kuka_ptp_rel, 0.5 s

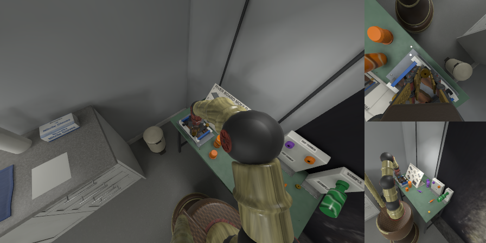R joints -52 19 31 88 0 42 -165, 394 460 98, 0 0 -100, -60 80 0, 25. Torso joints 249. Base. Camera 29 246 877, 41 37 -83, 67 -74 0

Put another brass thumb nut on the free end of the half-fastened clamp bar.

PTP_REL {A1 0.00, A2 0.68, A3 0.29, A4 -0.27, A5 -0.01, A6 -0.70, A7 0.01}
GRIP(0.2)
